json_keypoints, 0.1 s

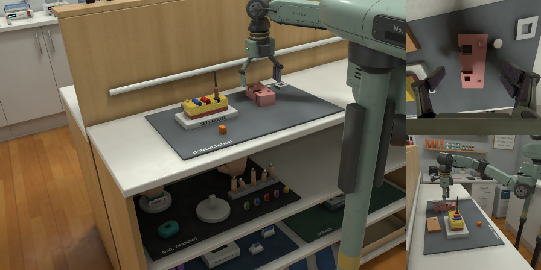R 755 55 74, 0 0 -100, -1 -100 0, 110. Base. Camera -405 555 525, 87 -21 -45, -28 -96 -8
{"arm": {"points": [754.8, 54.7, 193.6, 755.2, 120.1, 73.8, 754.2, -9.9, 73.3]}, "base": [0.0, 0.0, 0.000]}

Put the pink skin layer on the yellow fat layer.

{"arm": {"points": [754.3, 55.5, 186.6, 754.6, 101.0, 66.8, 753.8, 11.0, 66.4]}, "base": [0.0, 0.1, 0.000]}
